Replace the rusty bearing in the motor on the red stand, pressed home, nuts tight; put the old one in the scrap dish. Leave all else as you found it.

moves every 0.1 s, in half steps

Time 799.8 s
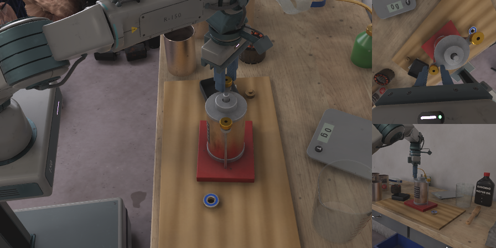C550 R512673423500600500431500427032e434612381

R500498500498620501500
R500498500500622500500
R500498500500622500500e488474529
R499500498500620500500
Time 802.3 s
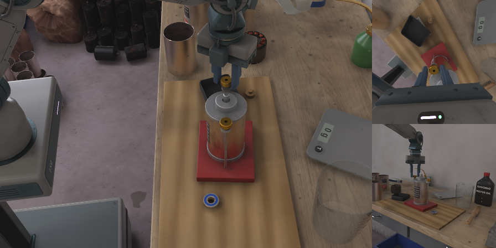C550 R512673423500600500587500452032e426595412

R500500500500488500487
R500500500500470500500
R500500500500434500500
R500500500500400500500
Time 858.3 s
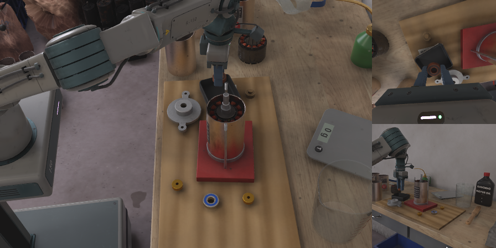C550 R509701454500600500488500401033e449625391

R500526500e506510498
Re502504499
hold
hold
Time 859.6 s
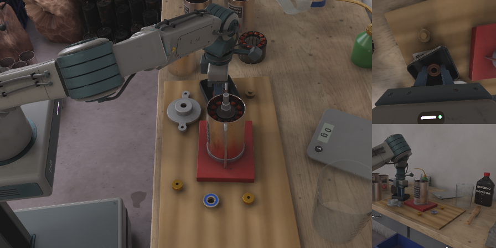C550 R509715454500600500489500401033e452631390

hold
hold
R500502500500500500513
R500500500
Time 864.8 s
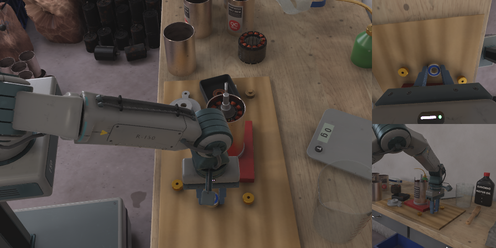C550 R502712375500600500400500496033e423619360

R498414501500476500500e474474504
R498392501500460500500e470472505
R501378502500452500500e473472508
R503378510500448500500
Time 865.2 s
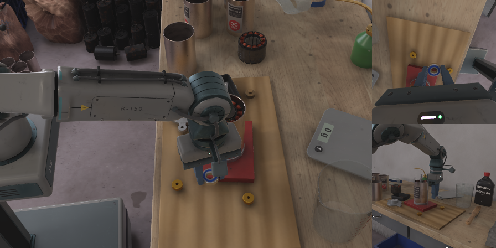C550 R502689375500600500406500467033e417613362

R507380523500440500500
R511388538500436500500
R517408566500438500500
R525434591501442502500
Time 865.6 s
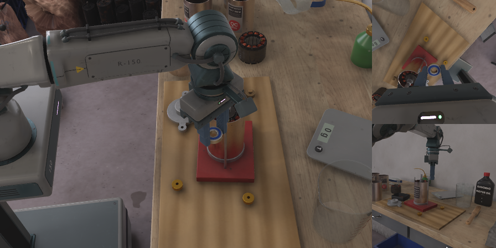C550 R505667386500600500430500429033e417609367

R530466608501444502500e550510533
R531488610500446500500e551516531
R524500587500462500500e542512529
R514500562500480500500e528506525
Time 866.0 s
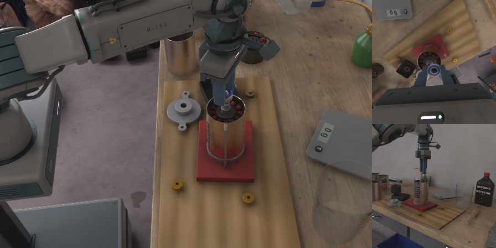C550 R510664406500600500457500410033e427611374

R507500531
hold
hold
hold
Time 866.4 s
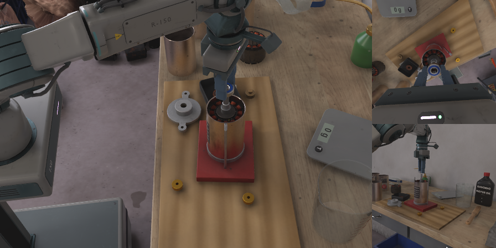C550 R511664409500600500458500409033e429611376

R500510500
R502520499
R502530499
R500536500
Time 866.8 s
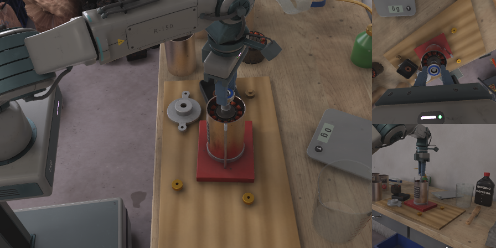C550 R511669409500600500458500409033e430612375

R498538501
R500536500
R500530500
R500526500
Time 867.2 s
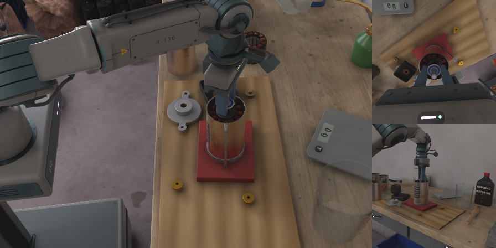C550 R511675409500600500458500409033e430614373

R498522501
R500530500
R500538500
R500544500
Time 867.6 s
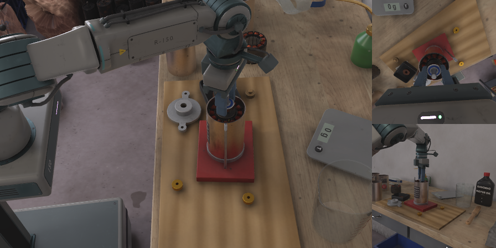C550 R511676409501600500458500409034e430614373

hold
R500534500
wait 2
R500530500
R500526500
R500516500e504510493
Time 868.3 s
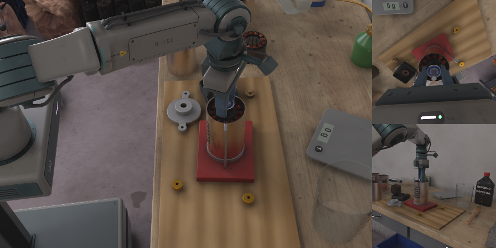C550 R511677409501600500458500409033e430614373

R500504500e502508493
R500500500
R500496500
hold
hold
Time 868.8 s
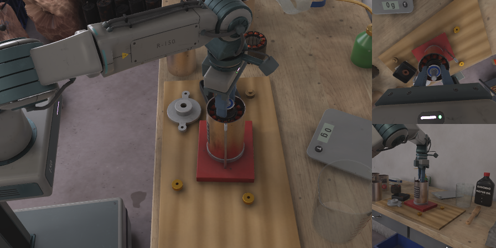C550 R511677409500600500458500409033e430615372

R500498500500500500513
hold
hold
R500496500
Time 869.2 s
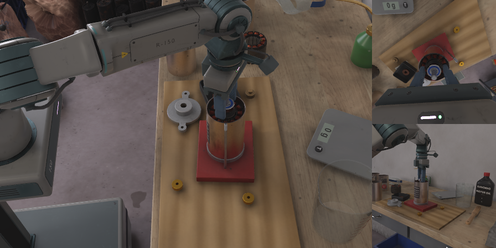C550 R511677409501600500458500409046e430615372

R500476500
R497456503
R489452512499500496500
R481464527495500491500
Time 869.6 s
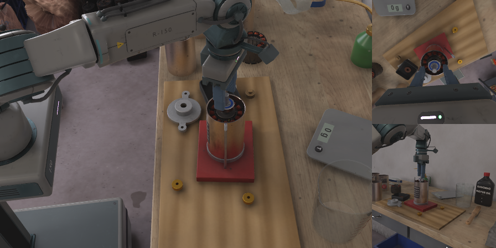C550 R510669410502600500458500409046e428612374

R464496548487500477500
R451530567480500462500e427434522
R440550578479500458500e428432538
R440558578482500460500e440436559
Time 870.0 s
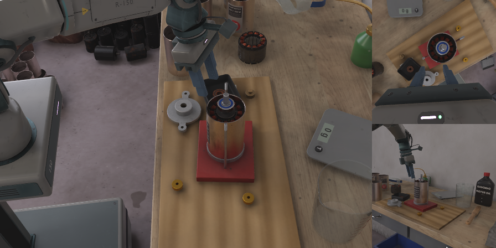C550 R501673422525596488458499409046e416599380

R445568575482500460500e457442581
R449576567482500460500e480454596
R458586556482500461500e517480587
R468592541483502465500e559512564
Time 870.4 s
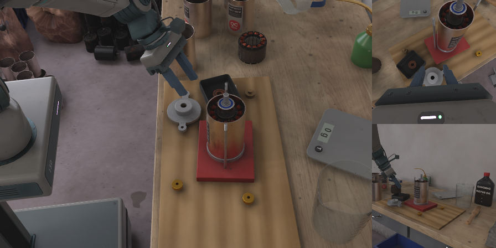C550 R490690437552582475457499410046e412590398

R484580524488502472500
R497558511492500479500
R501530502497500488500
hold
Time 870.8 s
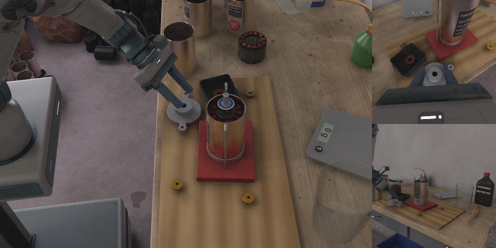C550 R488703440563571470457500410046e425596404

hold
hold
R501514502500500500514
R499526502
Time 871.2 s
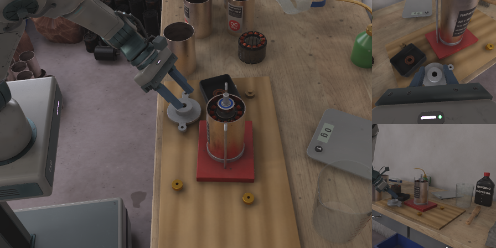C550 R488704440564571470457500410059e426597404

R501530502
R499528498
R500524500
R500520500
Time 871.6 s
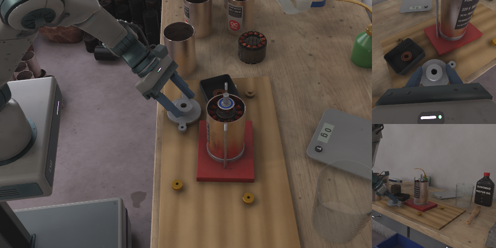C550 R487710440564571470457500410060e431601404

R500512500
hold
hold
hold
R500500500500500500477
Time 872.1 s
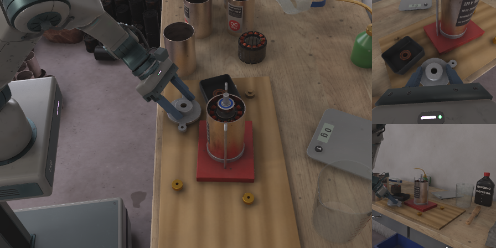C550 R487711440564571470457500410060e433602404

hold
hold
hold
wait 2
R500476500500500500490e480486496
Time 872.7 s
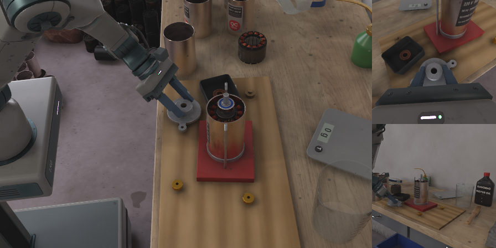C550 R487711440564571470457500410044e433602404

R500450500e455466497
R500420500e426446503
R500398500e399434511
R501386498e384434518
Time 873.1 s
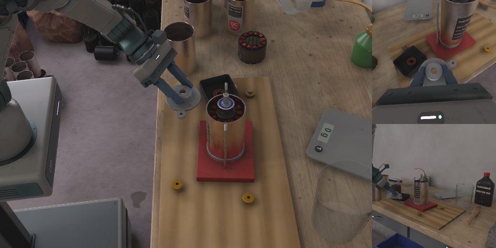C550 R488696440563571470457500410044e418592404

R505384494e379442528
R511386486e381454535
R520390475e390464543
R534402459500498500500e416476542
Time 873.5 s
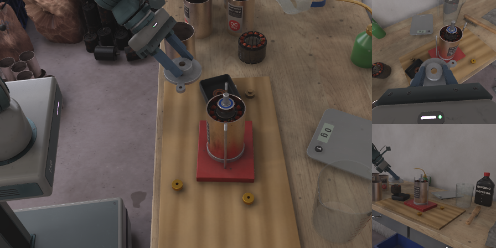C550 R490672437563571470457500410044e393581412

R546418443e451488523
R557442427e494500481
R564462414e527512442
R567482409e542518425
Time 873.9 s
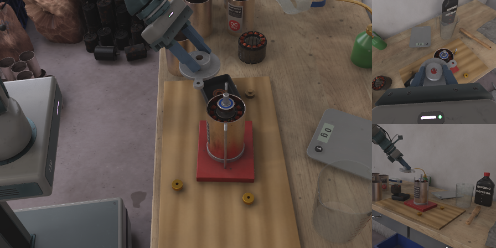C550 R501658423563571470458500409044e390581409

R564494414e545522428
R548504438e537520447
R530512462
R514510483
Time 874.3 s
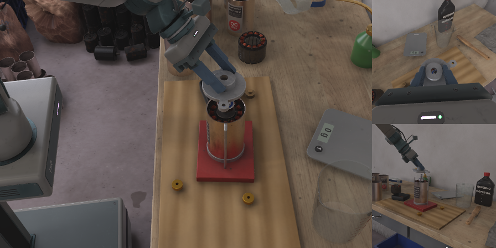C550 R512659409563571470458500409044e398585396

hold
hold
hold
hold
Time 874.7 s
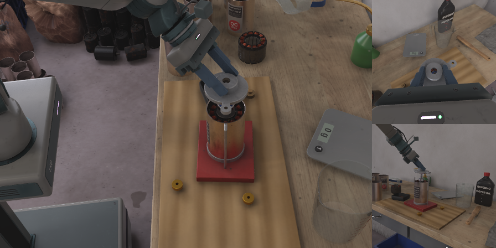C550 R513659408564571470458500409044e399586396

R500516500
R499532498
R500536500
R498532501
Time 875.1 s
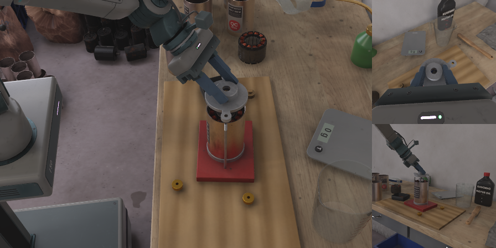C550 R513665408564571470458500409044e401586395

R499526502
R500524500
R500524500
R500534500
